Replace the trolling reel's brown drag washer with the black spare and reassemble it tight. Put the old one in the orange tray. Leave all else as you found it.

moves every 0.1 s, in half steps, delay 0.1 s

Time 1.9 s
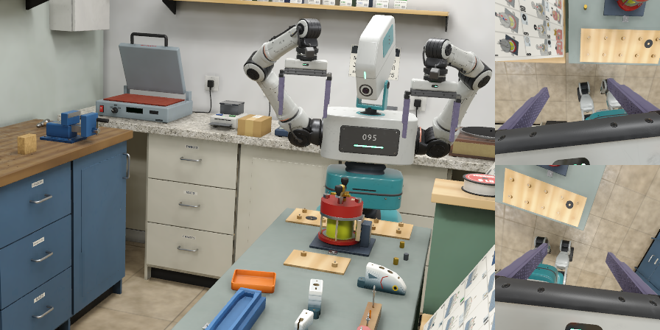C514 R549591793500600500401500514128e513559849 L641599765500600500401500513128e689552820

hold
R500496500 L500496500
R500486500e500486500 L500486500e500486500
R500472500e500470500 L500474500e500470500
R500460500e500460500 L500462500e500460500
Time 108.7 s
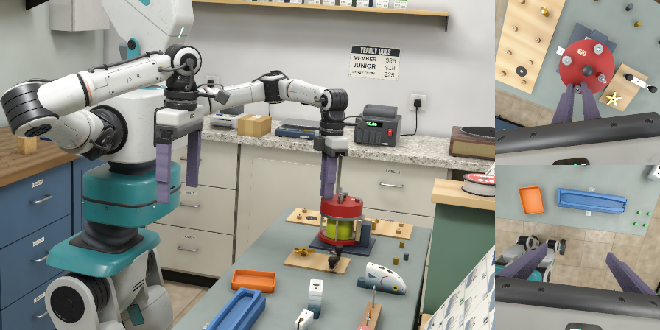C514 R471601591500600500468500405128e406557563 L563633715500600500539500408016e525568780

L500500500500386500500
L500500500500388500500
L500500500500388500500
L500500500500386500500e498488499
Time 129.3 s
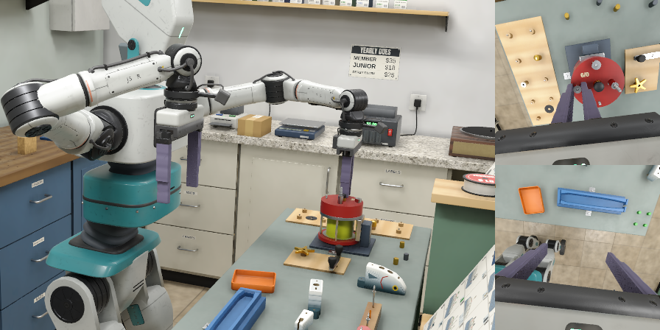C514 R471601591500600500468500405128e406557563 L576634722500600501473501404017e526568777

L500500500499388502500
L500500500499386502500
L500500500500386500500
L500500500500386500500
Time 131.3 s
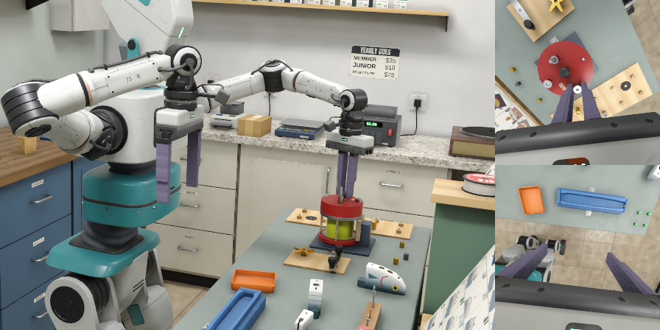C514 R471601591500600500468500405128e406557563 L576634722500600500420500560017e524558775

L500500500500388500500
L500500500500396500510
L500500500500434500500
hold
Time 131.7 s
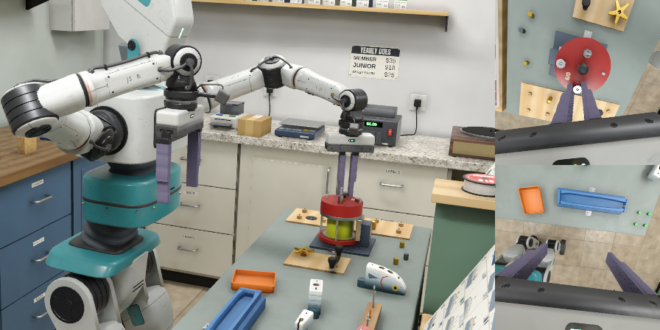C514 R471601591500600500468500405128e406557563 L576634722500600500401500485017e523555774

hold
L500500500500500500500
hold
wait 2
L500500500500548500500
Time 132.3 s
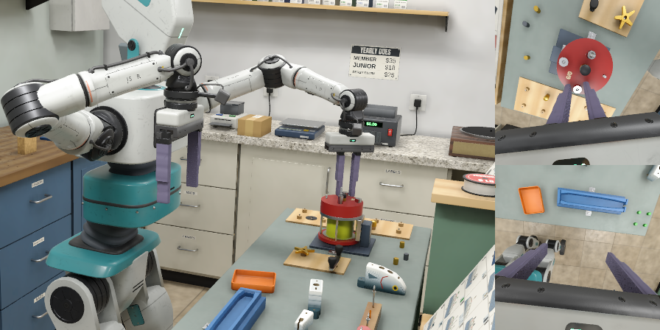C514 R471601591500600500468500405128e406557563 L576634722500600500402500481027e523555773

L500500500500596500500
L500500500499612502500
L500500500500614500500e502508504
L500500500500614500500
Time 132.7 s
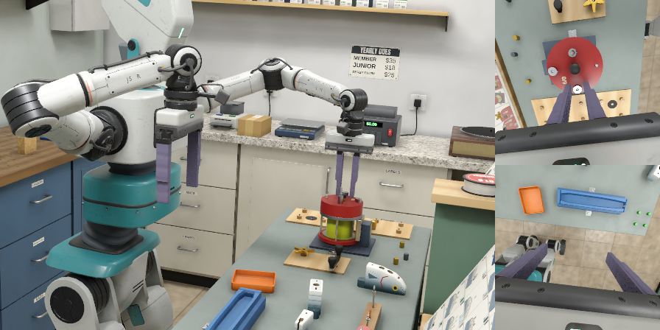C514 R471601591500600500468500405128e406557563 L576634722500600500407500538027e524557774

L500500500500614500500
L500502500500612500500
L500500500500612500500
L500500500500614500500e501506503
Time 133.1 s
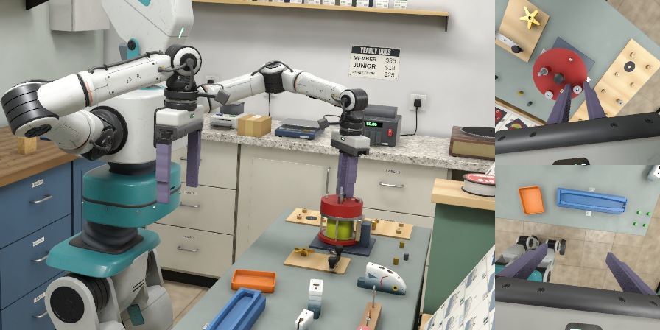C514 R471601591500600500468500405128e406557563 L576634722500600500469500595027e524560775

L500500500500614500500
L500500500500614500500
L500500500500612500500
L500500500500612500500
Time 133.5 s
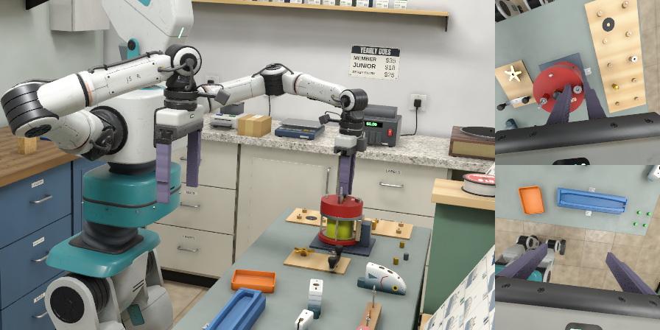C514 R471601591500600500468500405128e406557563 L576634722500600500553500585027e525562776

L500500500500614500500e501504503
L500500500499614502500
L500500500499612502500
L500500500500612500500
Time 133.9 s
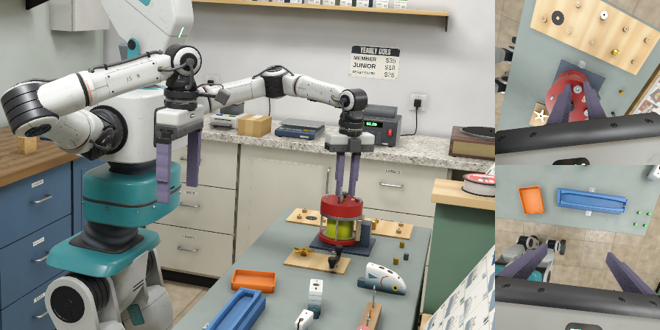C514 R471601591500600500468500405128e406557563 L576634722500600500597500524027e525564776

L500500500500614500500
L500500500500614500500e500504500
L500500500500612500500
L500500500500612500500
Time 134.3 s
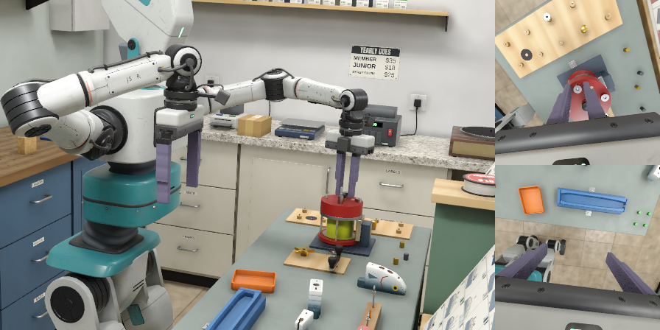C514 R471601591500600500468500405128e406557563 L576634722500600500575500433027e525566777

L500500500500614500500
L500500500500614500500e500500500
L500500500500606500481
L500500500500564500500
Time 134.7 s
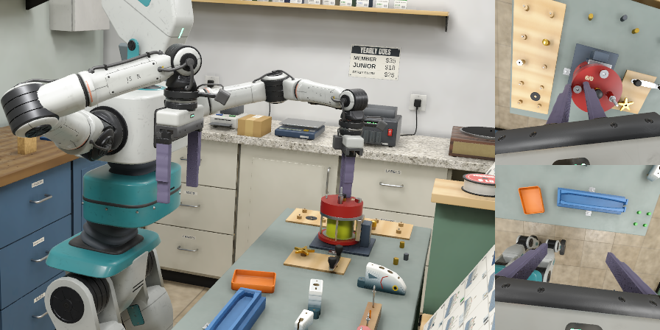C514 R471601591500600500468500405128e406557563 L576634722500600500508500400027e525567777

L499502502500522500500
L500500500
hold
hold
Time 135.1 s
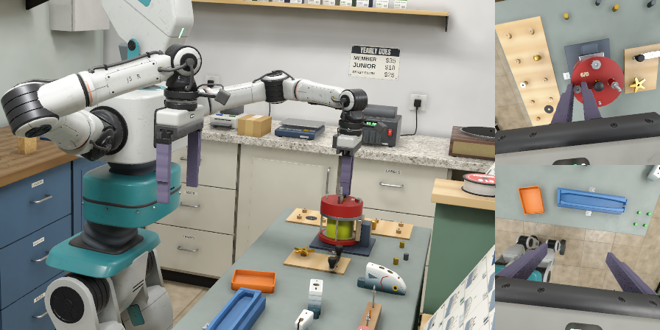C514 R471601591500600500468500405128e406557563 L576634722500600500468500405017e525567777

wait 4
L501498498
hold
hold
L501498498500452500500
L501498498500402500500
L501498498500386500500
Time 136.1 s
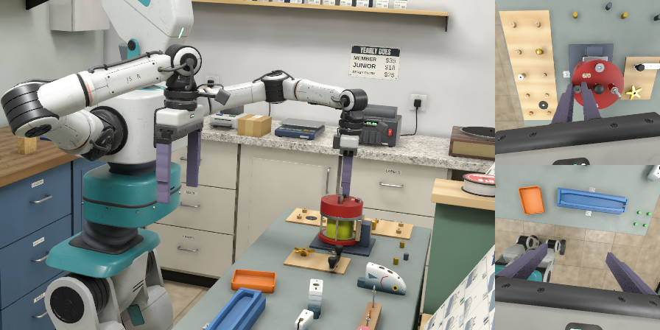C514 R471601591500600500468500405128e406557563 L576634722500600500493500400017e525567777

L501498498500386500500
L501498498502386501500e499486494
L501498498502386501500
L501498498500386500500
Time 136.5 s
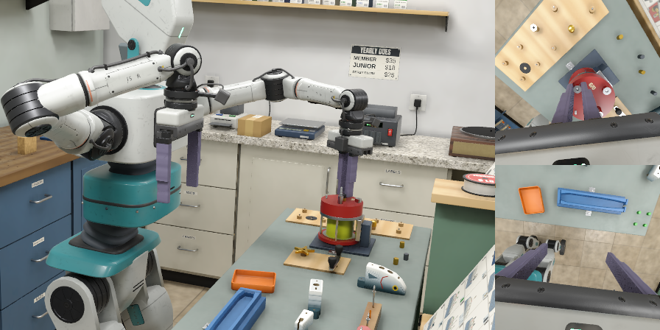C514 R471601591500600500468500405128e406557563 L576634722500600500572500431017e525566777

L500498500500386500500
L500498500500388500500
L500498500500388500500e498486496
L500498500500386500500
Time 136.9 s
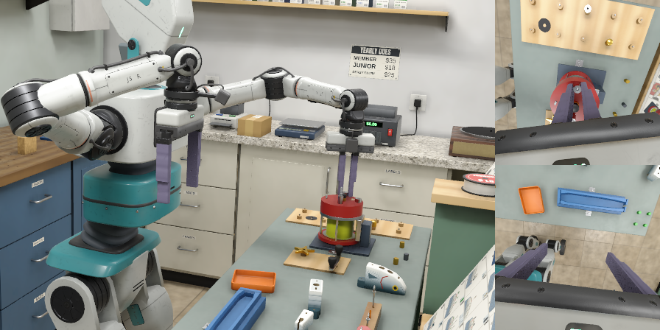C514 R471601591500600500468500405128e406557563 L576634722500600500600500510017e525565777

L500498500500386500500
L500498500500388500500
L500498500500388500500
L498498499500386500500e499486494
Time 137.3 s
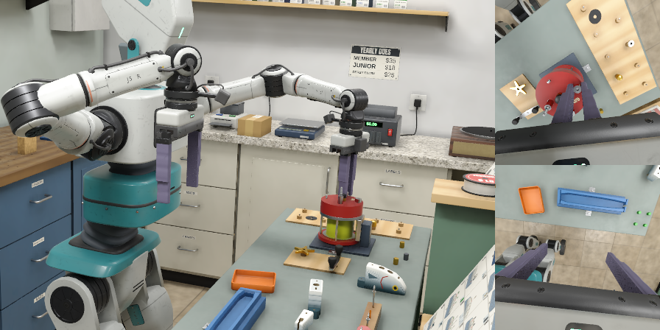C514 R471601591500600500468500405128e406557563 L577634722500600500565500576017e525562776

L498498499500386500500
L498498499500386500500
L498498499500386500500
L498498499500388500500e498484492
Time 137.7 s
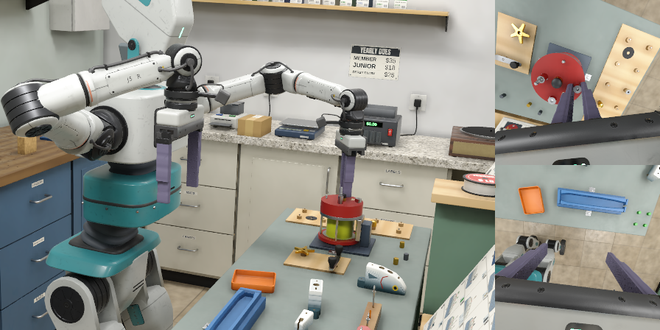C514 R471601591500600500468500405128e406557563 L577634722500600500473500596017e524560776

L498498499500388500500
L499498497500386500500
L499498497500386500500
L499498497500388500500
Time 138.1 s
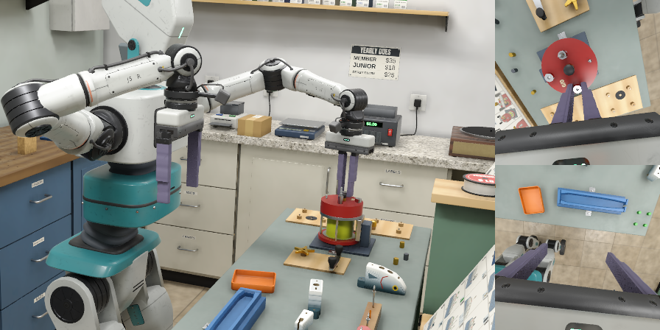C514 R471601591500600500468500405128e406557563 L577634722500600500414500551017e524557775

L499498497500396500510
L499498497500434500500e497488493
hold
hold
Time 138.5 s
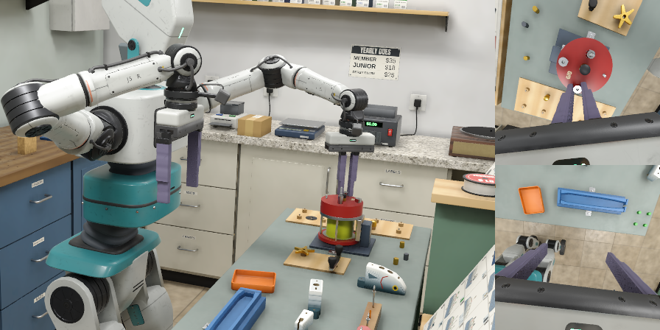C514 R471601591500600500468500405128e406557563 L576634722500600500402500481017e523555773

hold
L501500503500500500500
hold
hold
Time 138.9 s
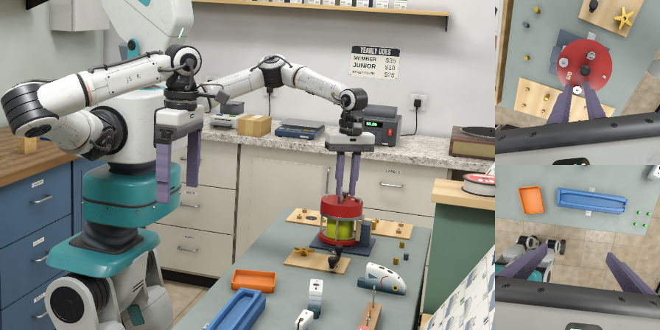C514 R471601591500600500468500405128e406557563 L576633722500600500402500481027e523555773

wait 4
L500502500
hold
hold
hold
L500500500500548500500
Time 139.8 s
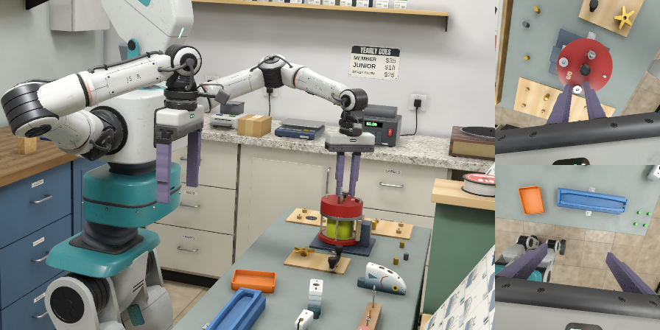C514 R471601591500600500468500405128e406557563 L576633722500600500402500481027e523555773

L500500500500598500500
L500500500500612500500
L499500502500612500500
L500500500500614500500e502508504
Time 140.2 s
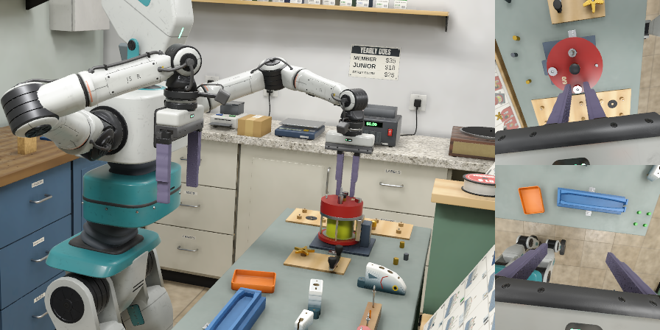C514 R471601591500600500468500405128e406557563 L576633722500600500408500538027e524557774

L500500500500614500500
L500500500500612500500
L500500500500612500500
L500500500500614500500
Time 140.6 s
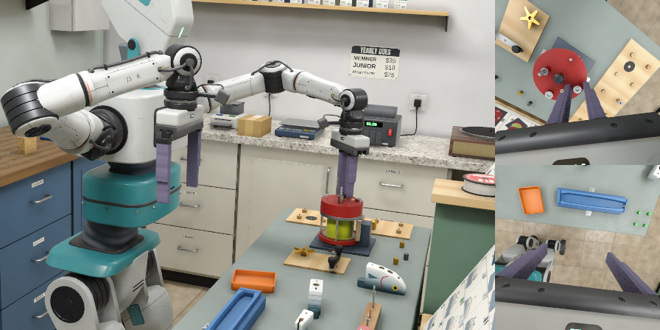C514 R471601591500600500468500405128e406557563 L576633722500600500469500595027e524560775

L500500500500614500500e501506503
L500500500500612500500
L500500500500612500500
L500502500500614500500
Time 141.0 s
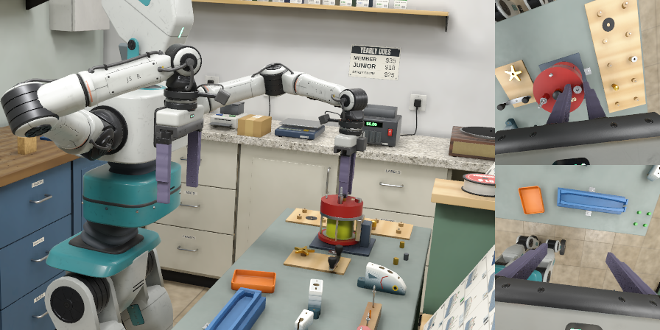C514 R471601591500600500468500405128e406557563 L576633722500600500553500585027e525562776

L500500500500614500500
L500500500499614502500e501502498
L500500500500612500500
L501498498500612500500
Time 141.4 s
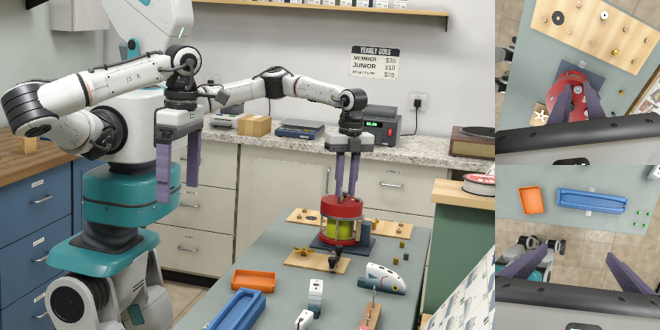C514 R471601591500600500468500405128e406557563 L576634722500600500599500514027e525564777

L500500500500614500500
L500500500500614500500
L499502502500612500500
L500500500500612500500e501500498
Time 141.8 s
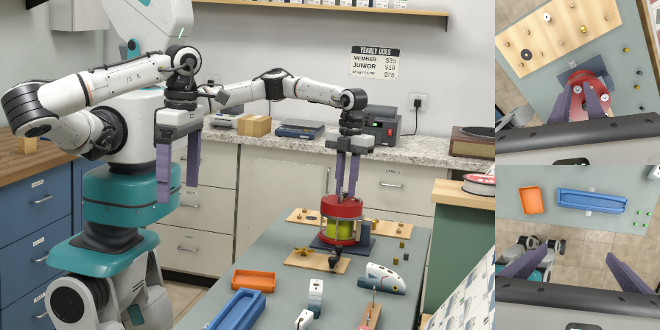C514 R471601591500600500468500405128e406557563 L576633722500600500574500433027e525566777

L500500500500614500500
L501500498500614500500
L500500500500606500482
L500500500500564500500
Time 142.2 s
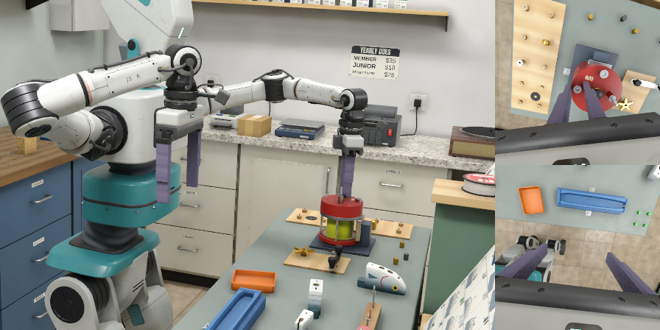C514 R471601591500600500468500405128e406557563 L576633722500600500497500400027e526567777

L500500500501522498500
hold
hold
hold
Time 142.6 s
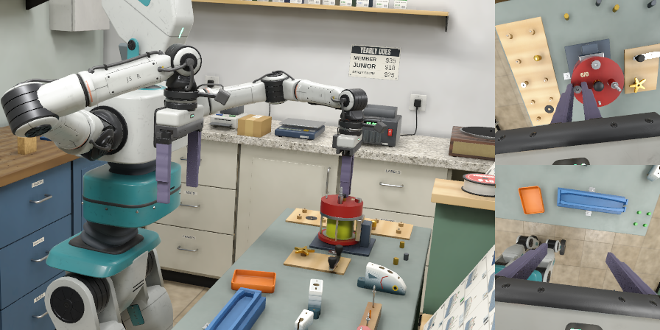C514 R471601591500600500468500405128e406557563 L576634722500600500468500405017e526568777

hold
hold
L500500500499450502500
L500500500499402502500
L500500500500388500500e499490497
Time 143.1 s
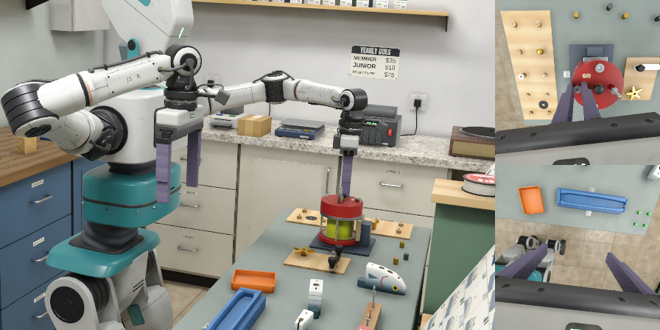C514 R471601591500600500468500405128e406557563 L576634722500600500494500400017e526568777

L500500500500388500500
L500500500500388500500
L500500500500386500500
L500500500500386500500e499490497
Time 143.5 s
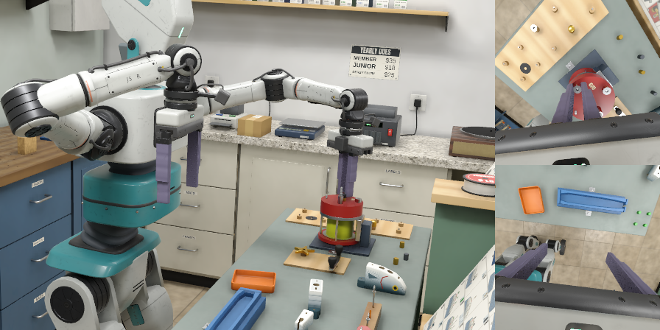C514 R471601591500600500468500405128e406557563 L576633722500600500572500431017e525566777

L500500500500388500500
L500500500500388500500
L500500500500386500500e497488498
L500500500500386500500
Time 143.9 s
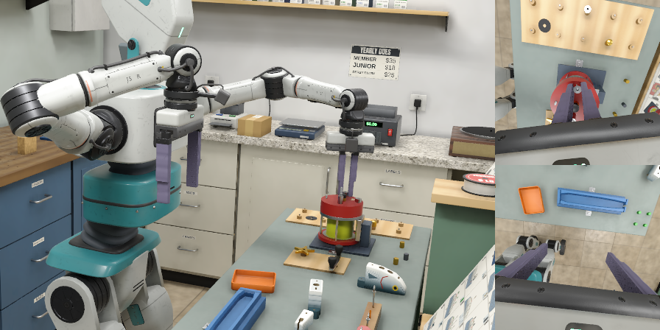C514 R471601591500600500468500405128e406557563 L576633722500600500599500510017e525565777

L500500500500386500500
L500500500500388500500
L500500500500388500500
L500500500500386500500e498486496
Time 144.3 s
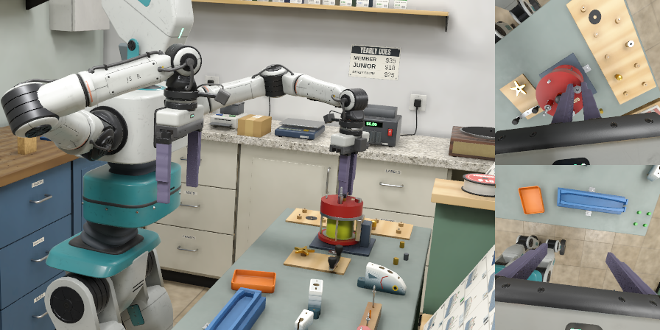C514 R471601591500600500468500405128e406557563 L576633722500600500557500582017e525562776

L500500500500386500500
L500500500500386500500
L500500500500386500500
L500500500500388500500
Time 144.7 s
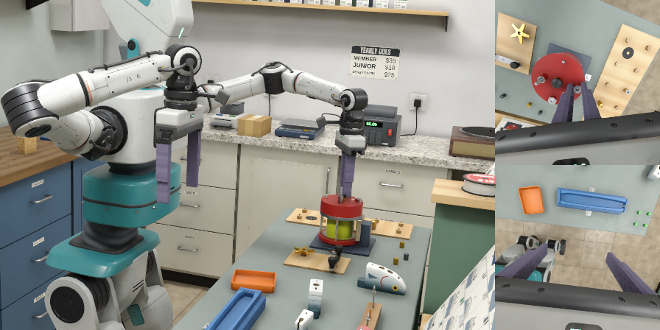C514 R471601591500600500468500405128e406557563 L576633722500600500473500596017e524560776

L500500500500388500500e497484493
L500500500500386500500
L500500500500386500500
L500500500500388500500
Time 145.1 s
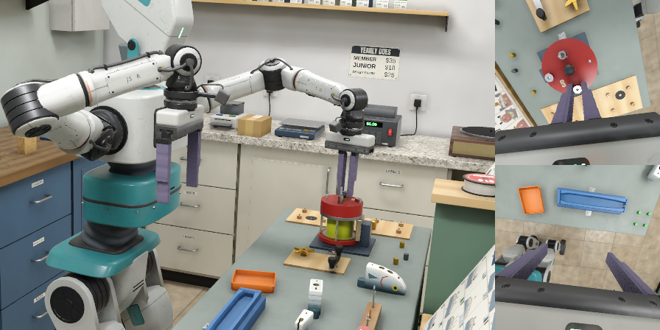C514 R471601591500600500468500405128e406557563 L576633722500600500414500551017e524557775

L500500500500396500510
L500500500500434500500
hold
hold
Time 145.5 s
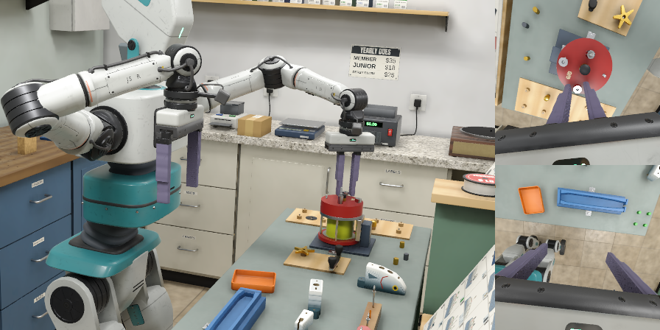C514 R471601591500600500468500405128e406557563 L576633722500600500402500481027e523555774

L500500500500500500500
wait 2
L500500500500548500500e500500500
L500500500500598500500
L500498500500612500500
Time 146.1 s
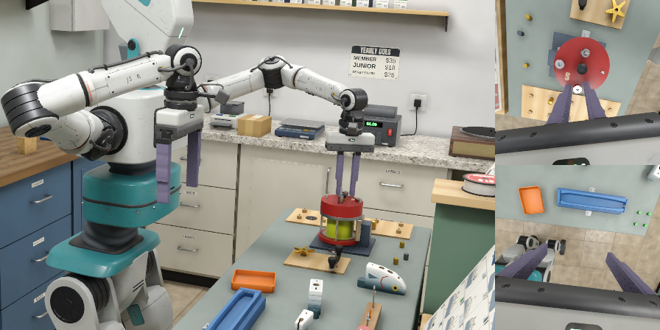C514 R471601591500600500468500405128e406557563 L576633722500600500400500507027e523555774

L500500500500612500500
L500500500500614500500
L500500500500614500500
L500500500500612500500e502506501
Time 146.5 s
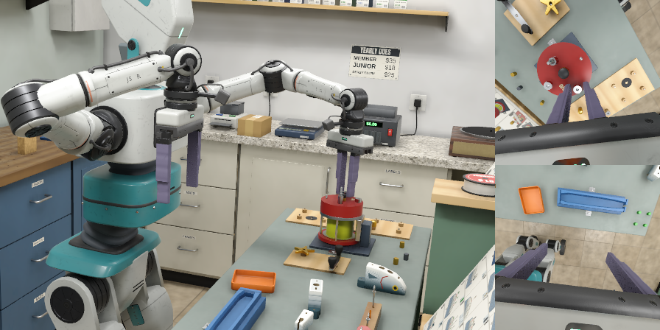C514 R471601591500600500468500405128e406557563 L576633722500600500441500581027e524559775

L500500500500612500500
L500500500500614500500
L500502500500614500500
L500500500500614500500
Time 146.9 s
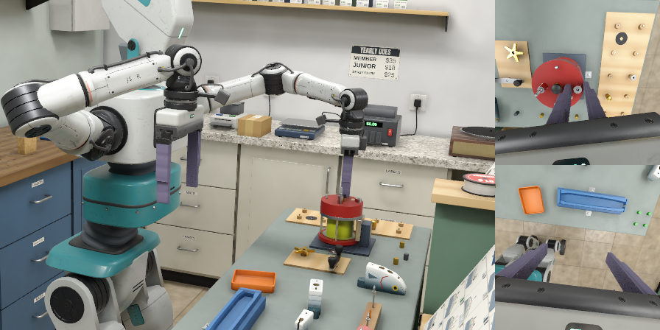C514 R471601591500600500468500405128e406557563 L576633722500600500523500597027e524561776

L500500500500612500500e501504503
L500500500500612500500
L500500500500614500500
L500500500500614500500
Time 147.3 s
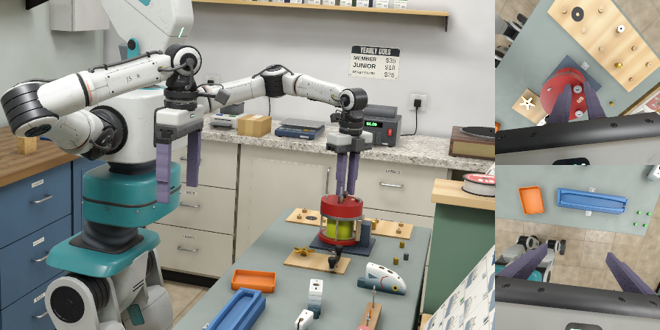C514 R471601591500600500468500405128e406557563 L576633722500600500589500545027e525563776

L500500500500612500500
L500500500500612500500e502506501
L500500500500614500500
L500500500500614500500
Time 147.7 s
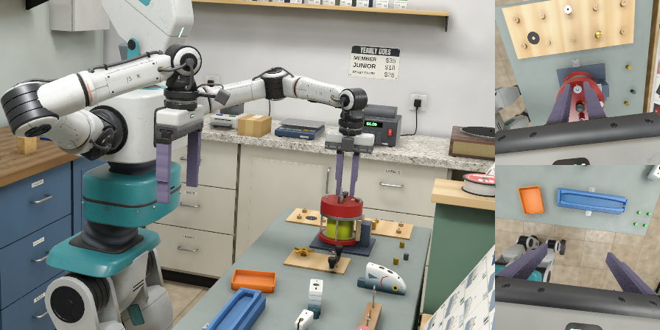C514 R471601591500600500468500405128e406557563 L576633722501600500592499461027e525565777

L500502500502612501500
L500500500502612501500e501504498
L500500500500614500500
L500500500500614500500
